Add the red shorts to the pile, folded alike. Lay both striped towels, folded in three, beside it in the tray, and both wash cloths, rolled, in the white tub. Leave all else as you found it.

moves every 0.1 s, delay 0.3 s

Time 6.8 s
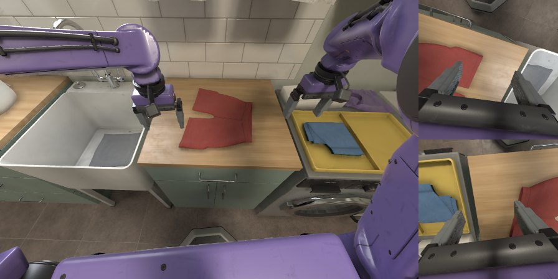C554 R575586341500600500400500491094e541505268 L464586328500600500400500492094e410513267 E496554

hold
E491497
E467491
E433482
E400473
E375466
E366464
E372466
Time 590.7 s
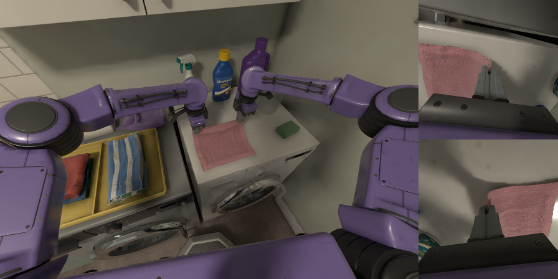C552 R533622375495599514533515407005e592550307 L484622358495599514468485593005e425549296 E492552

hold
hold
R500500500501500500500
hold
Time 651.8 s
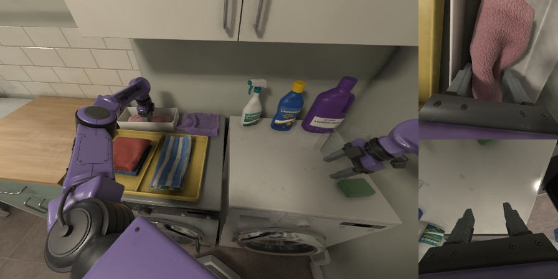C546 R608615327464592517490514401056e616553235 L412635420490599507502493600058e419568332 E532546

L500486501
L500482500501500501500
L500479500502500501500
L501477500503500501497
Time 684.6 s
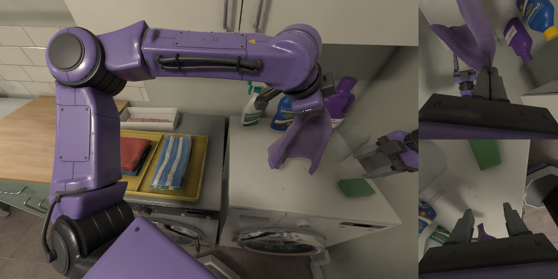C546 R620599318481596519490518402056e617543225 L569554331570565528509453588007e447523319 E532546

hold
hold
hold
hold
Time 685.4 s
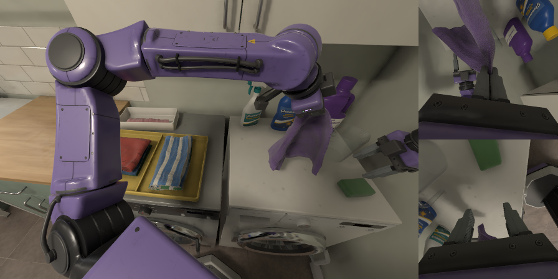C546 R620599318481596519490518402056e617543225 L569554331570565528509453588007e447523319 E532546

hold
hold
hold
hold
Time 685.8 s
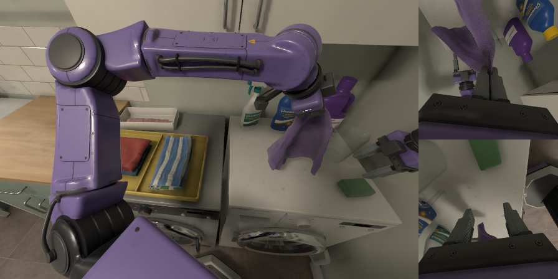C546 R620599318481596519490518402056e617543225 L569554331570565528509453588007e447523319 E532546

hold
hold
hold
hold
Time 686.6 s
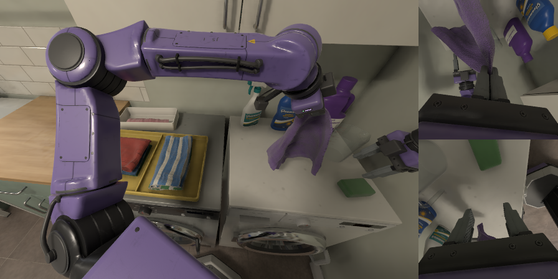C546 R620599318481596519490518402056e617543225 L569554331570565528509453588007e447523319 E532546

hold
hold
hold
hold
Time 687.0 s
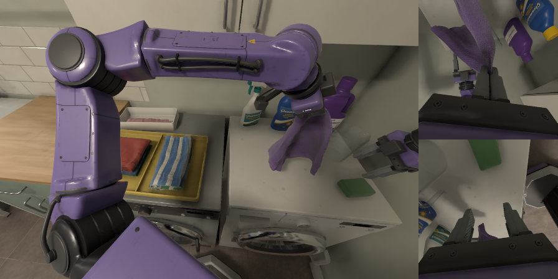C546 R620599318481596519490518402056e617543225 L569554331570565528509453588007e447523319 E532546

hold
hold
L498500492
L496500482499500500500
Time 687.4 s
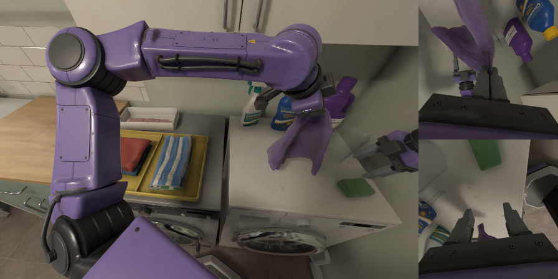C546 R620599318481596519490518402056e617543225 L569554331570565528509453588007e447523319 E532546

L493501470
L491500461498500501500
L491502458498500501500
L491502459e496490489
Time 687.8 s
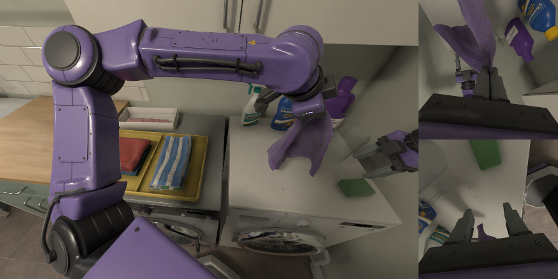C546 R620599318481596519490518402056e617543224 L568554326570565528509453588007e446521318 E532546

L492504463498500500500e496492491
L492504466497500500500
L492507468496500501500
L493509468496501501500
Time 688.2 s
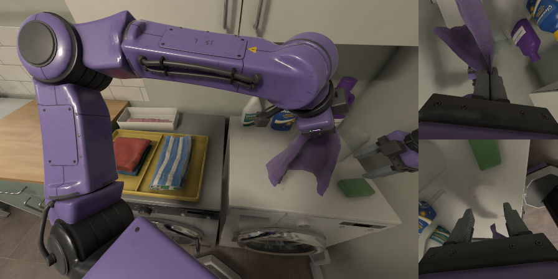C546 R620599318481596519490518402056e617543225 L565555313570566527509455589007e444517314 E532546

L494512471496501501500
L495514475496500500500
L496516483496500500500
L497517490495500500500
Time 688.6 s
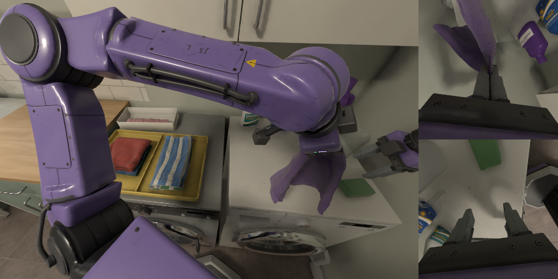C546 R620599318481596519490518402056e617543225 L563558303570568524509459591007e443515311 E532546

L499519498495500501500
L500521504495500501500e503508511
L501523508495500501500
L501524511495500501500
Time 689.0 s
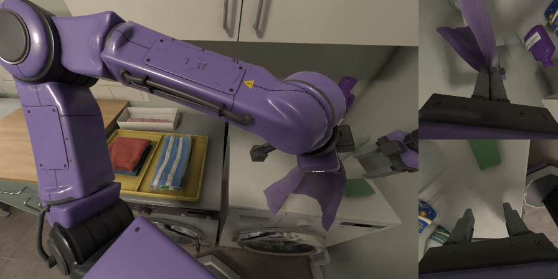C546 R620599318481596519490518402056e617543225 L562564298569569520509464593007e444514310 E532546

L501523513496500501500
L501522516496500501500
L501522520496500501500
L502521525496500501500
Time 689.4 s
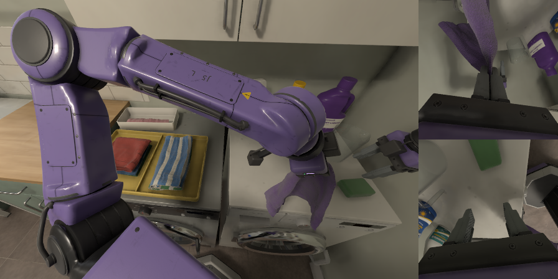C546 R620599318481596519490518402056e617543225 L562571301569571517510469594006e445518314 E532546

L503521530496500501500
L503521533497499501500e502520519
L503522535497499502500
L503522536497499502500
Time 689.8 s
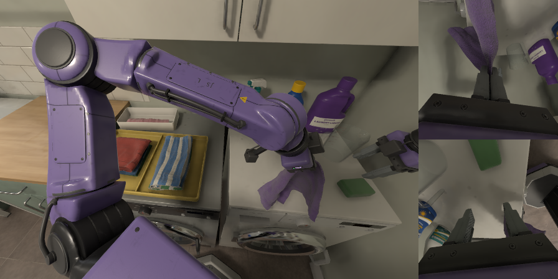C546 R620599318481596519490518402056e617543225 L563579310568573513510473596006e445522319 E532546

L504522536496500502500
L504522535496500501500
L503524534497500502500
L503525534498499502500
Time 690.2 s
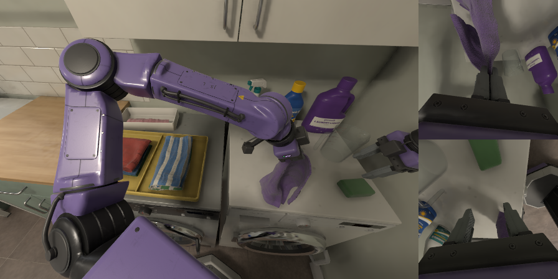C546 R620599318481596519490518402056e617543225 L564586321566574511510477597006e446529325 E532546

L503525533498499502500
L503526532498499502500e506522512
L503527532498499502500
L503527532498500502500
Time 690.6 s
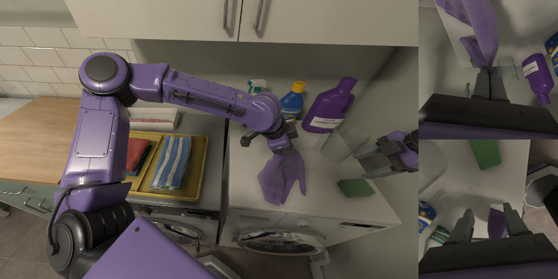C546 R620599318481596519490518402056e617543225 L565594332564576509510480598006e448536329 E532546

L503527532498500502500
L503527532498500502500
L503527532499499502500
L503527532499499502500
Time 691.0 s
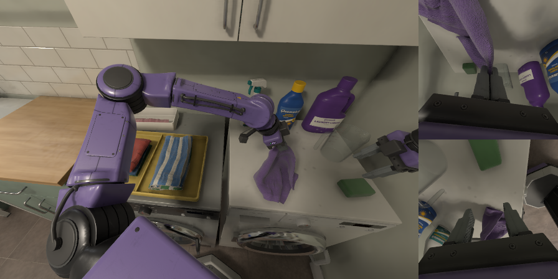C546 R620599318481596519490518402056e617543224 L566603342562578507510483598006e450543333 E532546

L503526531499499502500
L503526531499499503500
L503525532499499503500e513524506
L503525533500499503500
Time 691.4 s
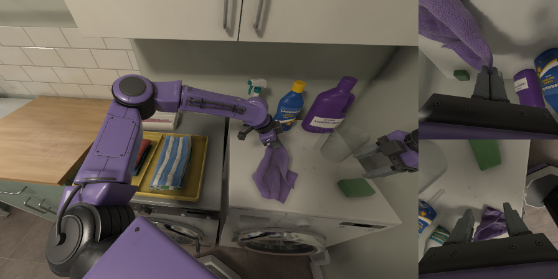C546 R620599318481596519490518402056e617543225 L567613354560580506510485598006e453549335 E532546

L503526533500500503500
L503525533500500503500
L503524531501500503500
L503522530501499503500
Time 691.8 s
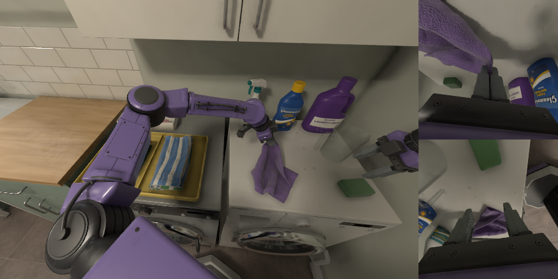C546 R620599318481596519490518402056e617543225 L568621365557582505510486599006e458557337 E532546

L503520528
L503517527502499502500
L503515524503499502500
L502513522503499503500
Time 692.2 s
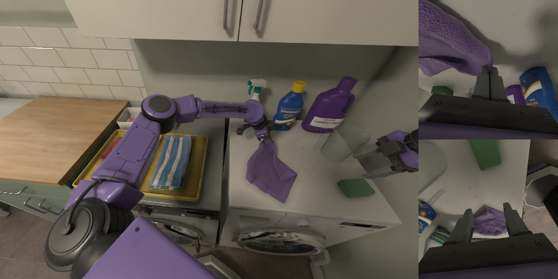C546 R620599318481596519490518402056e617543225 L570629375554584506510486598006e465564337 E532546

L501510518503499502500
L501506513
L501503508502500501500
hold
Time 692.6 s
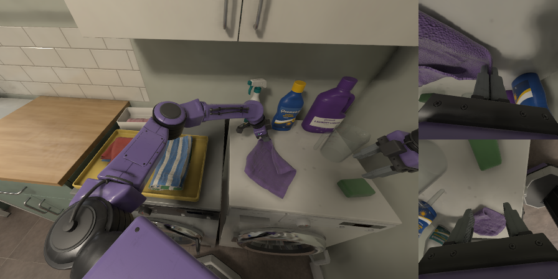C546 R620599318481596519490518402056e617543225 L570633382552585509510484598006e470568336 E532546

hold
hold
hold
L502500499 B500500502
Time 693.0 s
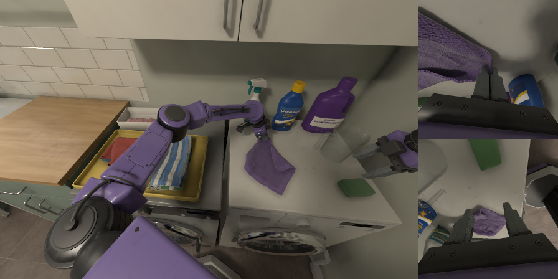C546 R620599318481596519490518402056e617543225 L570634384551585510510482598006e472569336 E532546

R498500502 L504500498 B500500506
R496500505500499500500 L506500497500501500500 B500500511
R493500509 L508500496 B500500515
R492499510500498500500 L510500495500502500500 B500500517
R492500510500498500500 L514500493500503500500 B500500520
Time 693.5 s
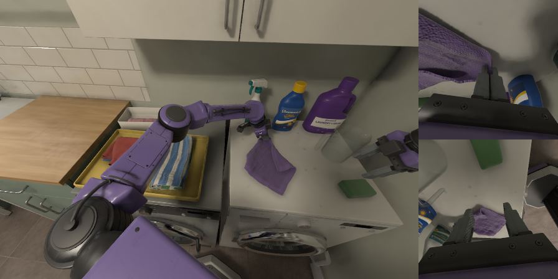C546 R619599319481596519491518402056e616543225 L572634383551585510511482598006e473569336 E532546

R493500508500498500500 L519500490500504500500 B500500521
R495500506 L522500488500504500500 B500500522
R497500504500499500500 L525500486500504500500 B500500521
L526500486500504500500 B500500521
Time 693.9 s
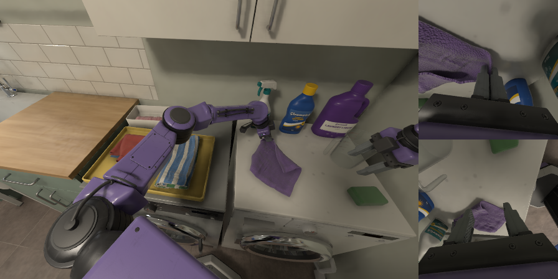C546 R617599322480596519493517402056e615543227 L577634381551585508514482597006e478570334 E532546

R500499499 L526499485500504500500 B500500518
R502499497 L525499485500504500500 B500500515
R504499494500501500500 L523500485500504500500 B500500512
R506500492500502500500 L521500486500504500500 B500500508
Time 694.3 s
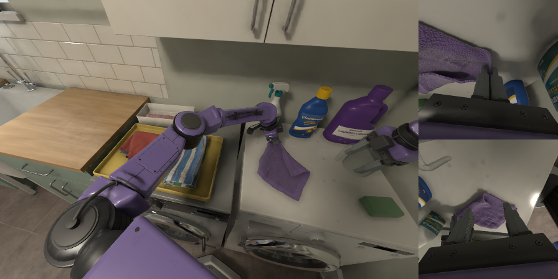C546 R616599322480596518494517402056e615543229 L585634376552585505519482597006e486572330 E532546

R507500491 L517500489
R508500490500502500500 L515500490500503499500
R507500491500502500500 L512500492
R505500493 L508500495500502500500
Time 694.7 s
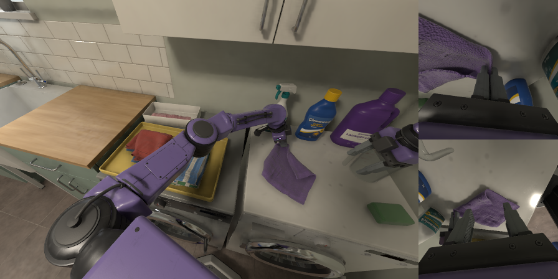C546 R618599320480596519492517402056e615543227 L591634372552585503523483596006e493575324 E532546

L504499497
hold
hold
L500500500
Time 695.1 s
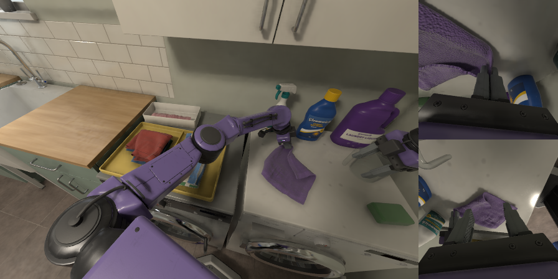C546 R620599318481596519490517402056e616543225 L595634370552585502525483595006e498577321 E532546

hold
hold
hold
E493501
E472504
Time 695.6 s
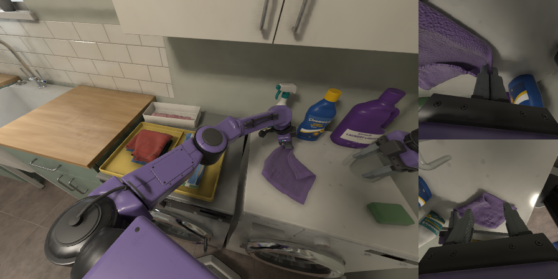C546 R620599318481596519490517402056e616543225 L595634370552585502525483595006e498577321 E532546

E439509
E406514
E385517
E382518
E397515
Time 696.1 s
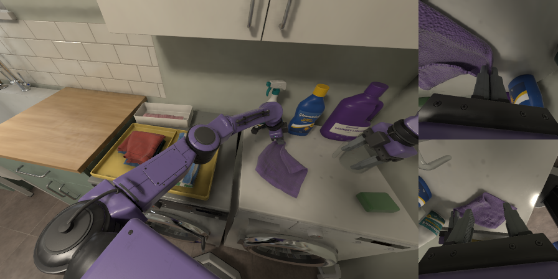C547 R606599334478596516504517402056e616543241 L574633382551585509511483598006e486576320 E524547

E429511
hold
hold
hold
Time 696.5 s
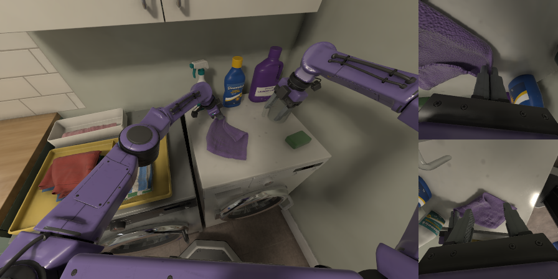C551 R548597373473596505548517414056e598541294 L498632401542585531466483592006e447575305 E497551

hold
hold
hold
R495505498500499498500
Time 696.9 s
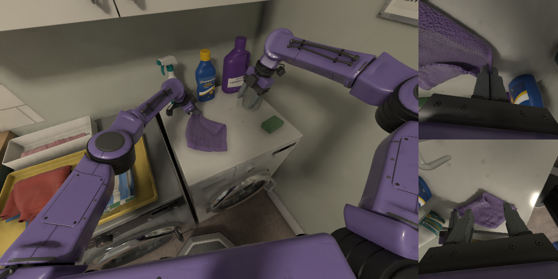C552 R535597377473596502556517419056e592541303 L483632400539585535458483589006e440575300 E492552

R488511496499499497497
R480519492498498494500
R473525490498497492500
R470529489498496491500
R468530489498496491500
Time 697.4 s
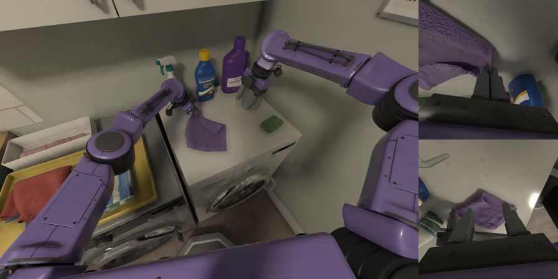C552 R532600376476597501557515419053e590541304 L483632400539585535458483589006e440575300 E492552

R468530489498496491500
R469529489498496491500
R473526490498497492500
R479520492499498494500
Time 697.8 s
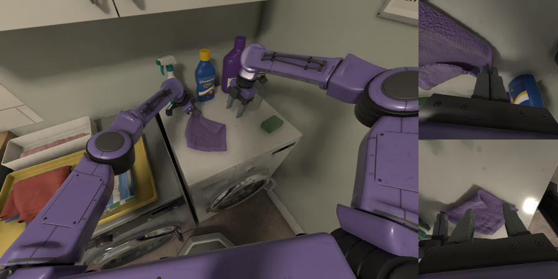C552 R522609372486599498562507422053e581541308 L483632400539585535458483589006e440575300 E492552

R487512495
R494505497500499498500
hold
hold
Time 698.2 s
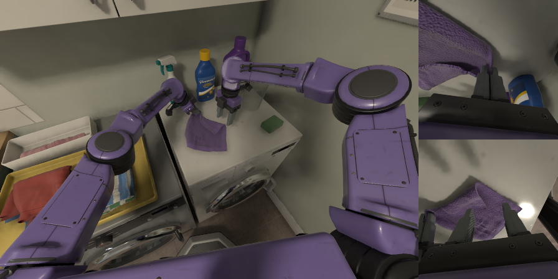C552 R514617369494600496564500423053e572542311 L483632400539585535458483589006e440575300 E492552

hold
R499500503500504500497
R499500506499508500500
R498501509499514499500
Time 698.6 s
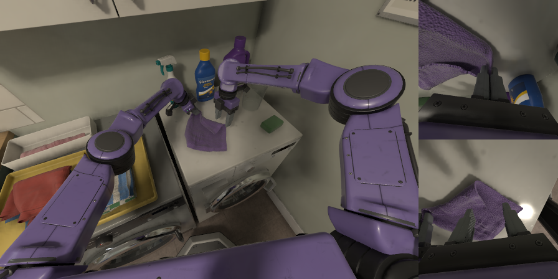C552 R514617369495600496565500424053e572542311 L483632400539585535458483589006e440575300 E492552

R498502512498518499500e488506504
R497503513498521498500e486508505
R497504513498522498500e485508505
R497505512498522498497
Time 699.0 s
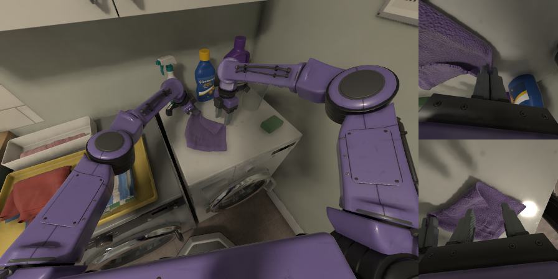C552 R513617372495600495552498414050e569543312 L483632400539585535458483589006e440575300 E492552

R498505511498522498500
R498506511498522498500
R498507511499522498500
R498508510499522499500
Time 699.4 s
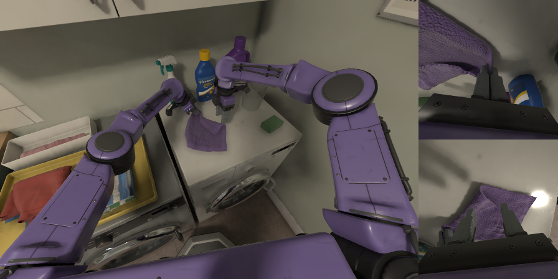C552 R512619376496600493528495404047e563545313 L483632400539585535458483589006e440575300 E492552

R498508509499522499497
R498509507498522499500
R498509507498522498500
R499510506498522498500
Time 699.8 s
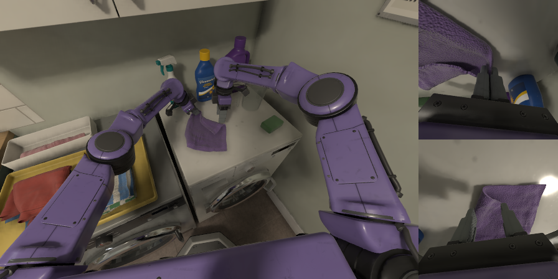C552 R512622379496600493506493400044e559548314 L483632400539585535458483589006e440575300 E492552

R499510505498522498500
R499510504498522498500
R499510502498521498497
R500511501499517499497
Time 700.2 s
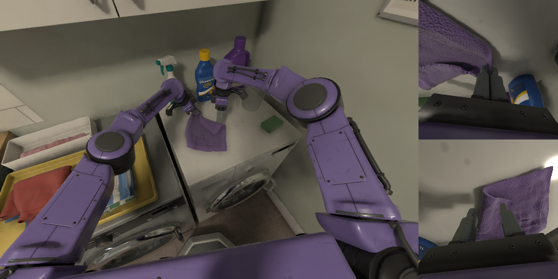C552 R511625381496600492481491402044e555551315 L483632400539585535458483589006e440575300 E492552

R500511501499512499500
R500513500499507500500
R500515500
R500518500
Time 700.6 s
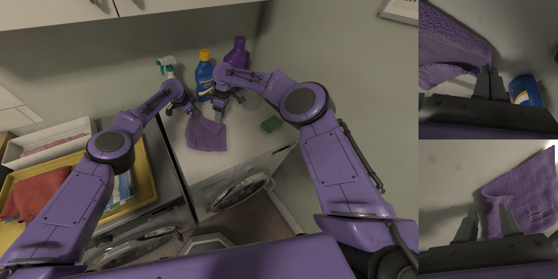C552 R511629382496599490460490409041e553553316 L483632400539585535458483589006e440575300 E492552

R500518500499500501500
R500516500
R500513500499500501495
R499508499
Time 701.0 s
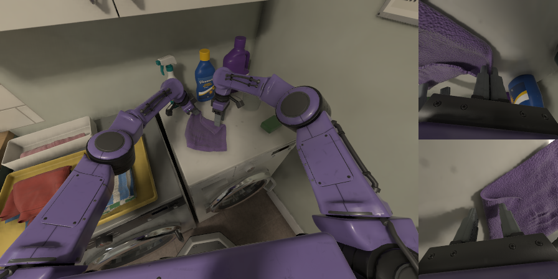C552 R511634382495599490458489410041e552556316 L483632400539585535458483589006e440575300 E492552

R499504497498500501490
R498501496
R498500496497500501492
R498500496496500501500
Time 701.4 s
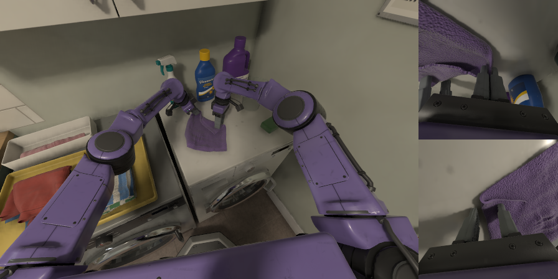C552 R511637382494599488458487410030e551559317 L483632400539585535458483589006e440575300 E492552

R498500496495500502495
R498500495496499502500
R498500495497500502494
R498500496497500502500
